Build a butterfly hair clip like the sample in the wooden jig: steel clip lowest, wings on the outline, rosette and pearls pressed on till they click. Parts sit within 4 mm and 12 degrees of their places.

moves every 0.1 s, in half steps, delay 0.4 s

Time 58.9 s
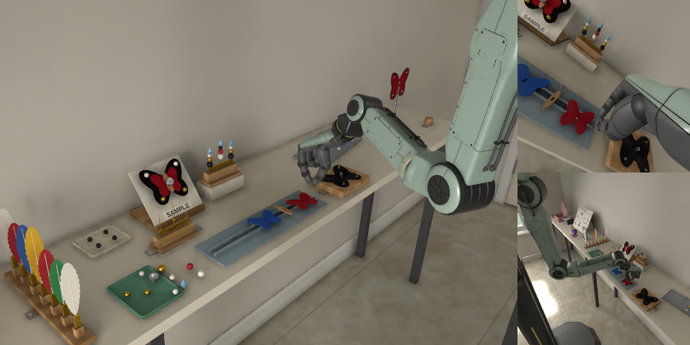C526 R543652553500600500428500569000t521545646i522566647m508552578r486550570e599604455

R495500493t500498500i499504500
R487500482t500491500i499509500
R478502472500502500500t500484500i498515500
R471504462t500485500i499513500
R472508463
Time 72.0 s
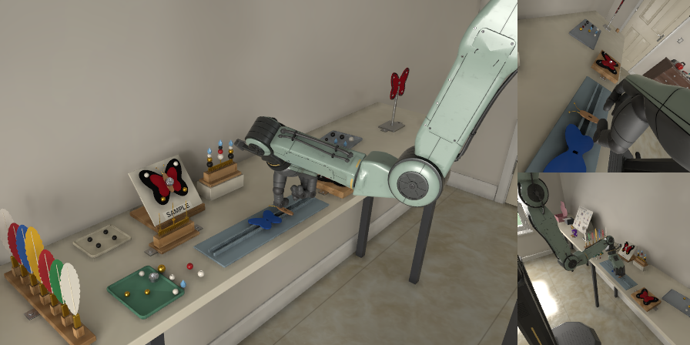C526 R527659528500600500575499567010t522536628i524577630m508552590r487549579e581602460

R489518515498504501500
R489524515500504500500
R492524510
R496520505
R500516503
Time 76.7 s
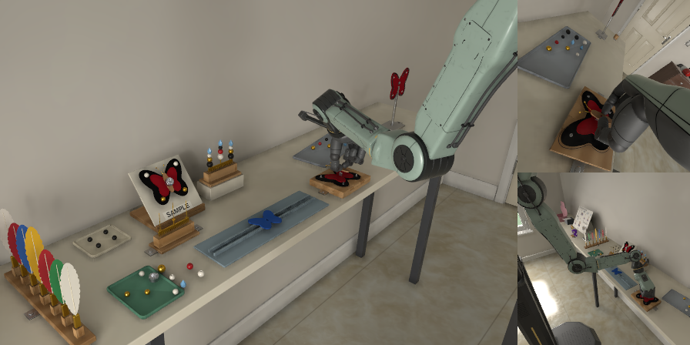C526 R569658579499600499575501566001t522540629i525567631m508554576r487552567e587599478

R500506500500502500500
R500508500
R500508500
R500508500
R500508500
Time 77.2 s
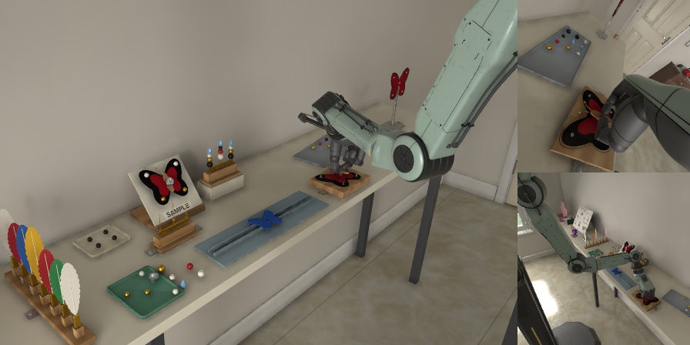C526 R569659579499600500575501566001t522540629i525567631m508554576r487552567e587599478

R500510500
R500510500
R500508500
R500506500
R500504500
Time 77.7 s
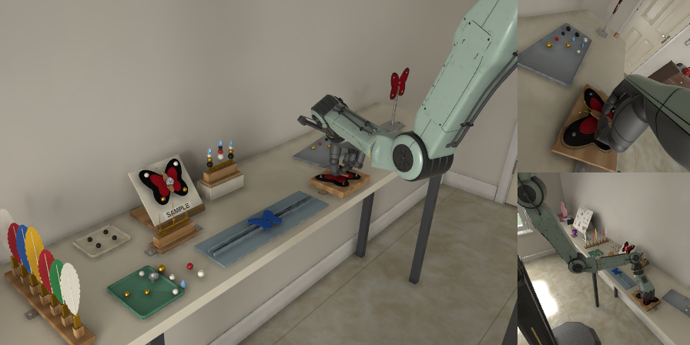C526 R569661579499600500575501566001t522540629i525567631m508554576r487552567e587599478

hold
hold
Rt500504499i500497499
Rt500500501i500499500
Rt500499500i500501500
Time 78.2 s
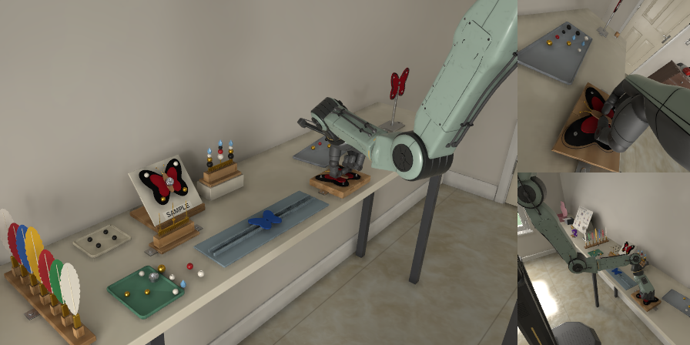C526 R569663579499600500575501566001t522540629i524567631m508554576r487552567e587598479

hold
Rt500498500i500502500
Rt500498500
Rt500495500i499507500m500500501r500500501
Rt500493500i498513500m500499506r500498506
Rt500496500i498513500m500499507r500497508
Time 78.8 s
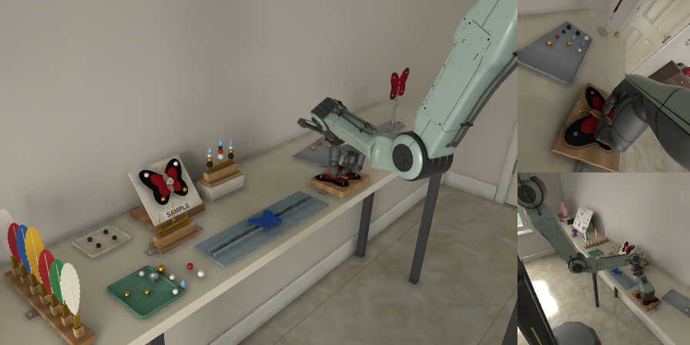C526 R569663579499600500575501566002t522540629i525568631m508554576r487552567e587599479

Rt500499500i498509500m500500507r500497508
R500490500t500501500i499505500m500500507r500499506
R499470498m500499506r500500504
R489454488500498500500i500497501
R472450471500494500500i500495501r500500501
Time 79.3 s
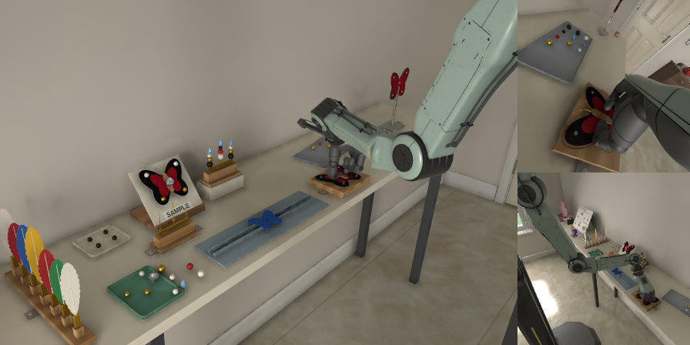C526 R569663579499600500575501566015t522533629i523580630m508553582r487549574e587599479

R451460451500486500500m500500501r500500501
R435476436500476500500
R426490425500472500500
R423498422499472498500
R422500420499472498500
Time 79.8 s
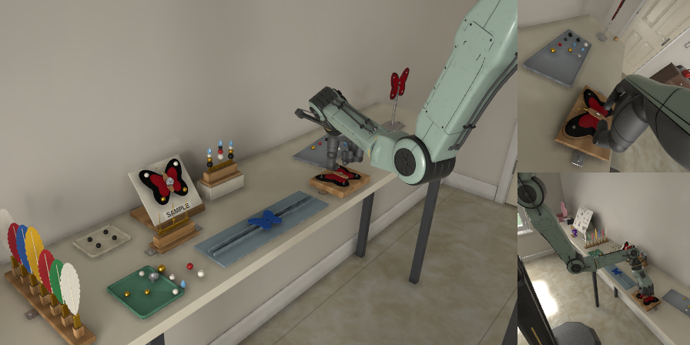C526 R565654575499600500573500568013t522534629i523580631m508552589r487548579e587599476

R420502421498472501500
R420502421498472501500
R422502420498474501500
R420502421498474501500
R420502421498472501500
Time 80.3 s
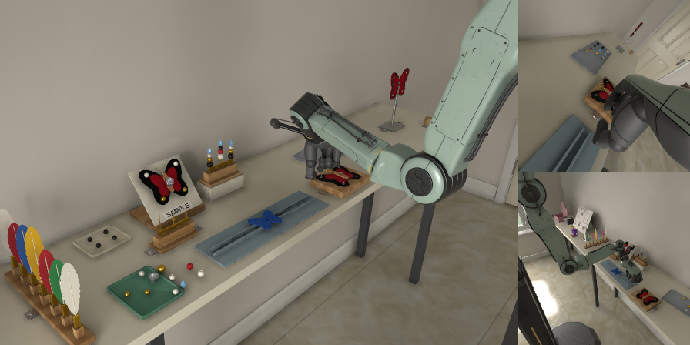C526 R547651556501600501556499583013t522534629i523579631m508553589r487548580e589602463

R422502420498472501500
R422502420498474501500
R420500421497474502500
R420500421497472502500
R422502420498472501500
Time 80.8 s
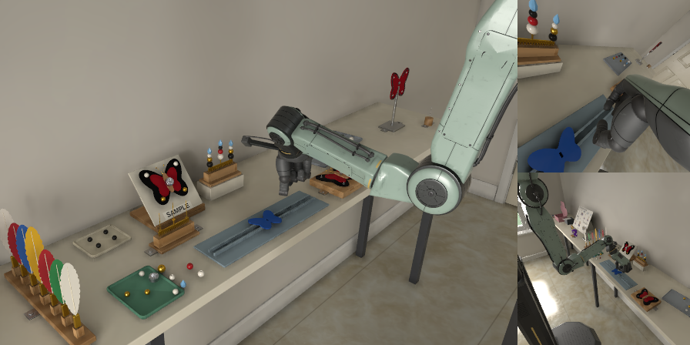C526 R523652533501600501531499595013t522534629i523579631m508553589r487548580e589603456

R422502420498472501500
R420502421498474501500
R420500421498474501500
R420502421498472501500
R420500421498472501500
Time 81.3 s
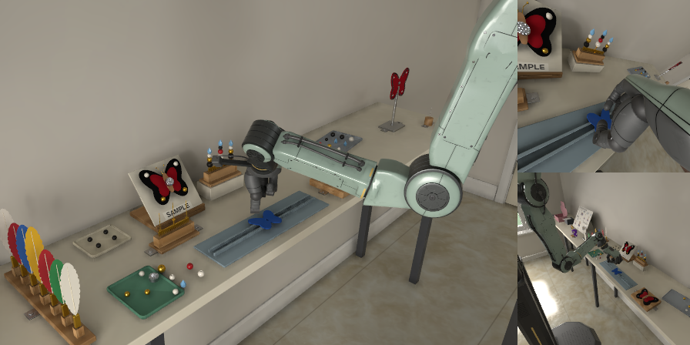C526 R502652511501600501506499600013t522534629i523579631m508553589r487548580e586603453

R422500420498474501500
R422500420498474501500
R420500421498472501500
R422502423498472501500
R427506427498472501500
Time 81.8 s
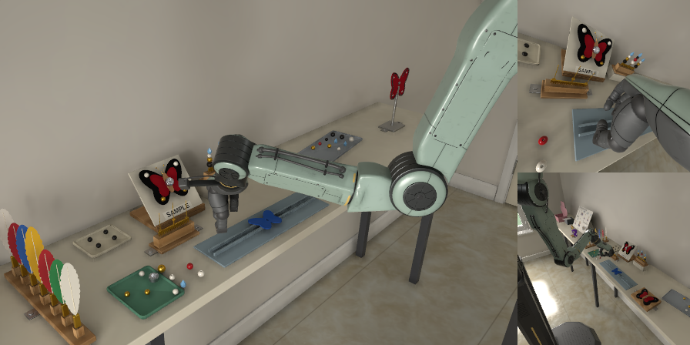C526 R480652490501600501481499598013t522534629i523579631m508553589r487548580e576601451

R433512432498472501500
R447520445498478501500
R464530462
R478534479
R491530491
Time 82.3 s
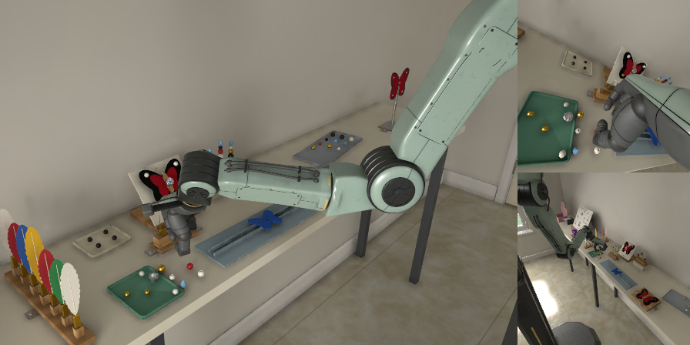C526 R461653471501600501459500591013t522534629i523579631m508553589r487548580e563597447

R499518498
hold
R501502502
hold
R500500500500498500500
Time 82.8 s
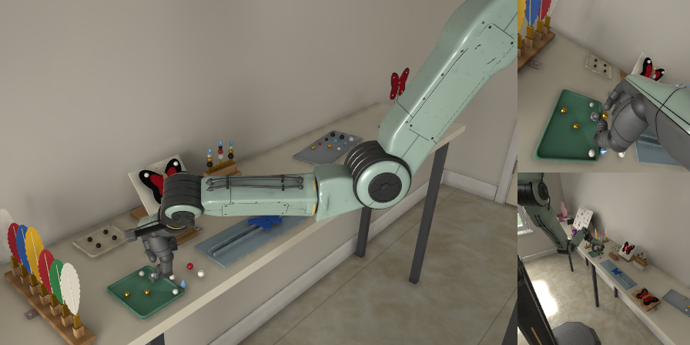C526 R452660462501600501450500587013t522534629i523579631m508553589r487548580e556593444

R500500500
hold
R498506501t500499500i500501500
R491516501
R488522504i500501499
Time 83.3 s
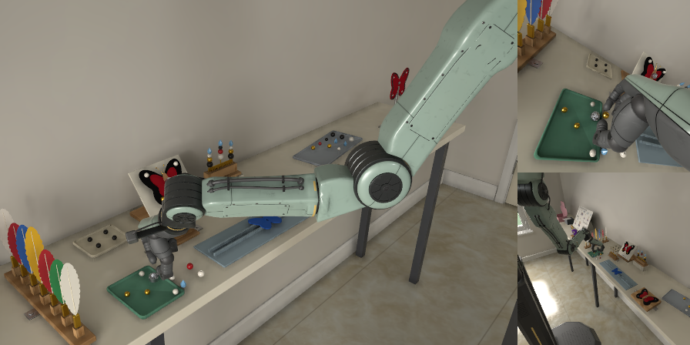C526 R452661462500600500450500586013t522534629i523579631m508553589r487548580e556593444

R490524502498502501500
R494522502
R498518501
R500512500
hold
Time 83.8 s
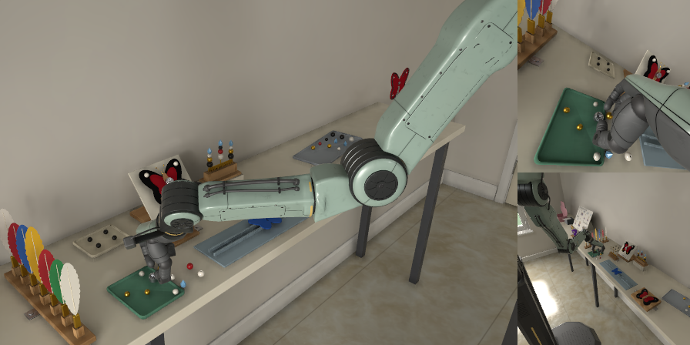C526 R450665462500600500450500586014t522533629i523580631m508553589r487548580e554592444

hold
hold
hold
Rt500504500i500497500
Rt500505500i500495501
hold
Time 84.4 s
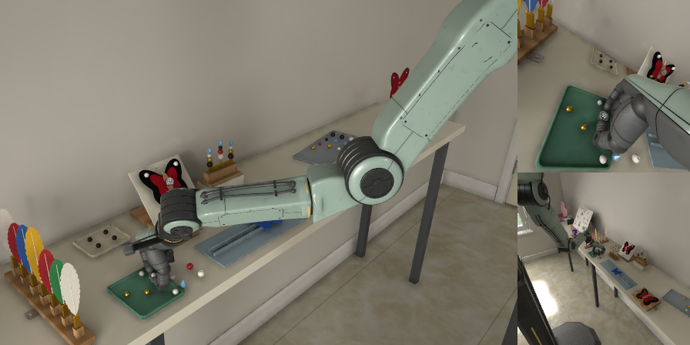C526 R449669463500600500450500587014t522533629i523580630m508553589r487548580e552591444

Ri501495500
Ri501494500
Rt500497499i500498499
Rt501500498i500498498m500500498r500500498
Rt501502498m500499496r500500496
Rt501504499i501497499
Rm500500496r500500496
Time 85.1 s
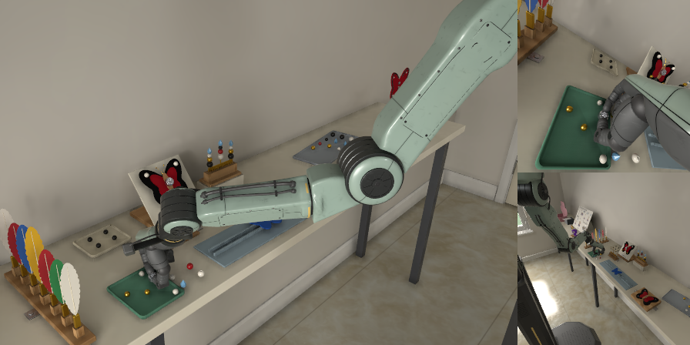C526 R449669463500600500450500587007t522537629i524574631m508553589r487548580e552591444

Rm500500496r500500497
Rt500503499i500497499m500500496r500500497
Rm500500496r500501497
R500494500m500500497r500501497
R500484500t500503499m500501497
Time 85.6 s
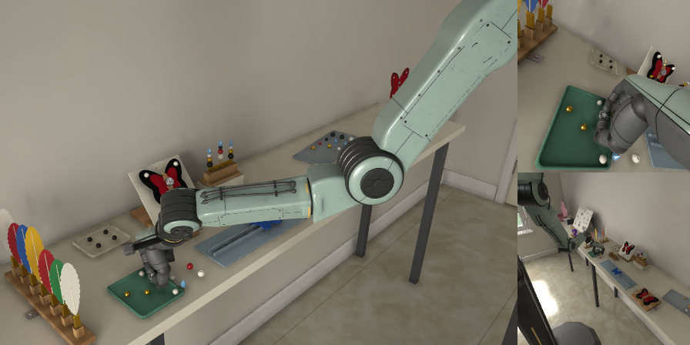C526 R449669462500600500450500587006t523537628i524572630m508552585r487548575e552591444

R504468502r500501498
R510448508
R519438521500498500500
R535442536
R554458553502496499500
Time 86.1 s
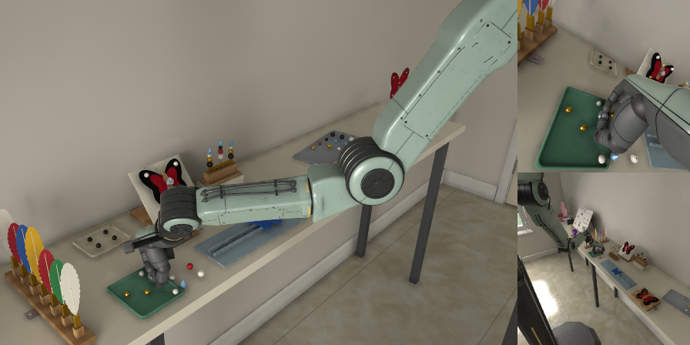C526 R449668462500600500450500587005t522538628i524572630m508552579r487549571e553592444

R567476568502494499500
R576492576499494498500
R577498578499494498500
R577500578500496500500
R576502576502496499500
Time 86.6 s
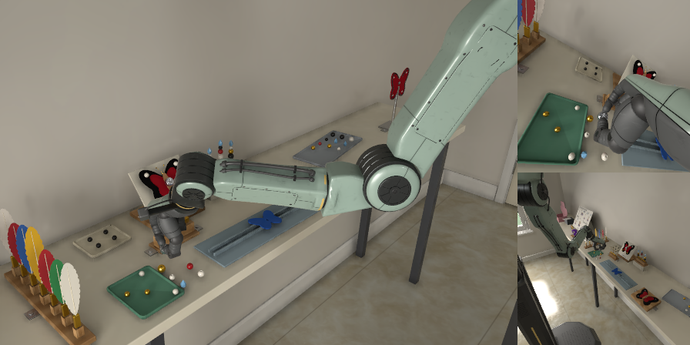C526 R457653470499600500449500586006t522538628i524572630m508553578r487550569e563597447

R576502576502494499500
R576500576501494502500
R577500578500496500500
R576500576502496499500
R576502576502494499500
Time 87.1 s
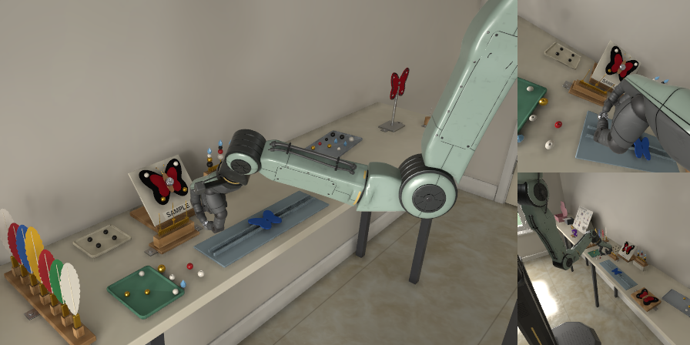C526 R478652491500600499444500583006t522538628i524572630m508553578r487550569e583603451

R577502575502494499500
R576500576502496499500
R576500576502496499500
R576502576502496499500
R574500575500494500500
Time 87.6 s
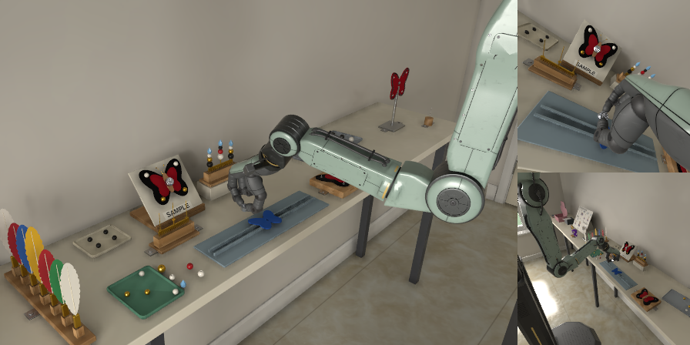C526 R499652512500600499439500579006t522538628i524572630m508553578r487550569e597604450

R574500575502494499500
R576500576502496499500
R576500576502496499500
R576500576502494499500
R576500576502494499500
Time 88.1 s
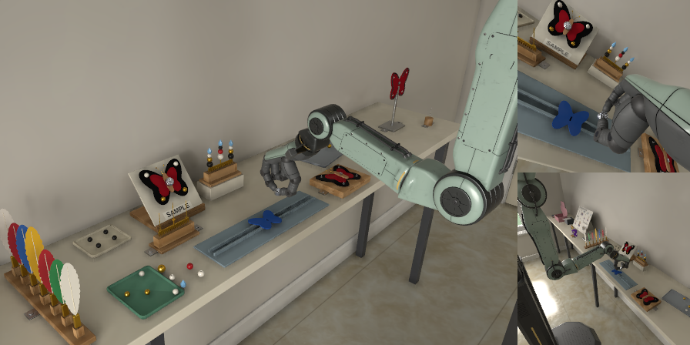C526 R521652533499600499435500576006t522538628i524572630m508553578r487550569e601605449

R576500576502496499500
R576500576502496499500
R576500576499494498500
R571502573499494498500
R564506567502494499500
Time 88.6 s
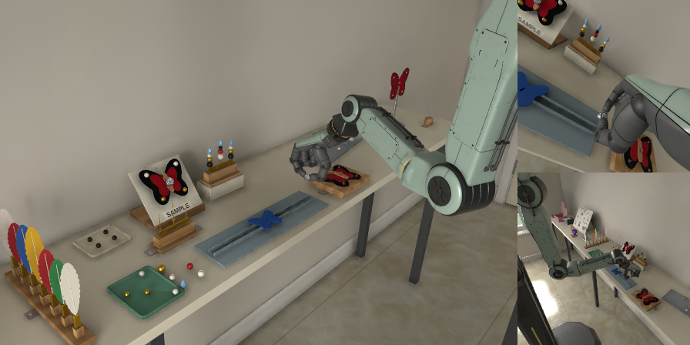C526 R540652552499600500431500573006t522538628i524572630m508553578r487550569e599604456

R555514554
R543520541
R526522526
R511522512
R502518503
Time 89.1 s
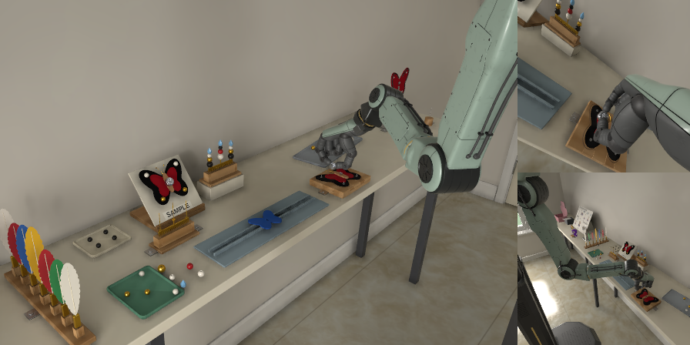C526 R560652572499600499428500569006t522538628i524572630m508553578r487550569e599602472

hold
R499500498
hold
hold
R500502500500498500500
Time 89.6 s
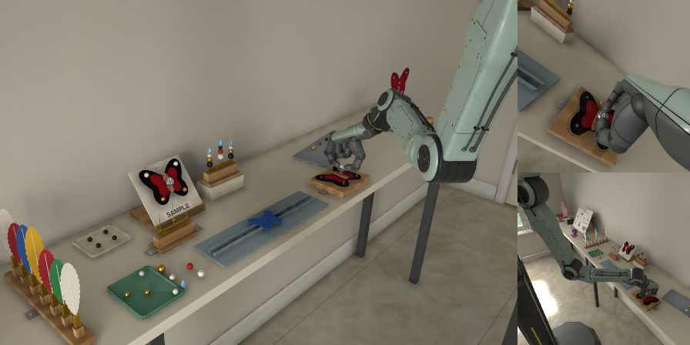C526 R569658580499600500427500568006t522538628i524572630m508553578r487550569e600600477

R498506501
R497508502
R498506501499500498500
R500506500
R500508500
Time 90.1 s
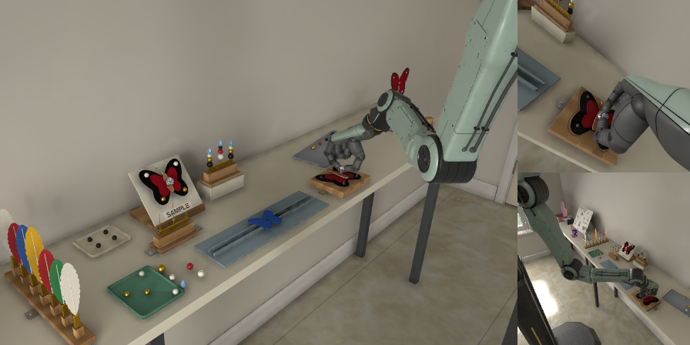C526 R568659580500600500427500568006t522538628i524572630m508553578r487550569e600600477

R500510500
R500510500
R500508500
hold
hold
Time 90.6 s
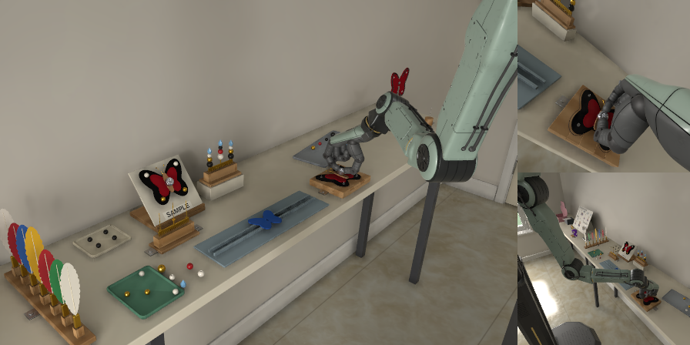C526 R568661580500600500426501568006t522538628i524572630m508553578r487550569e600600478

Rt500502500
Rt500501500i500499500
Rt500499500i500501500
hold
Rt500499500i500501500
Rt500498500i500501500
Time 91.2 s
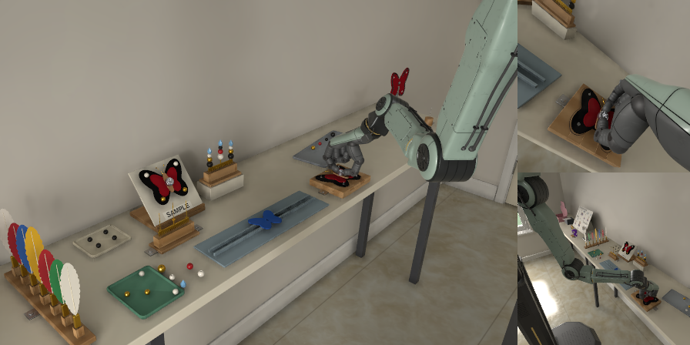C526 R568662580500600500426501568006t522538628i524572630m508553578r487550569e600600478

Rt500496500i499503500
Rt500494501i499505500
Rt500497501m500500502r500499502
Rt500500501i500503500m500499506r500499506
R500498500t500502500m500500507r500499507
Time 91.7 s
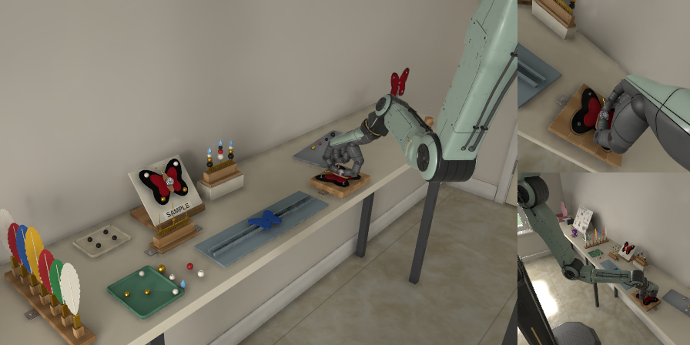C526 R568662580500600500426501568008t522536627i524574631m508553578r487550569e600600478

R500494500m500500507r500499507
R500488500m499500505
R502486499m499500504r500500503
R500488497501500502500m500500502
Rr500500501
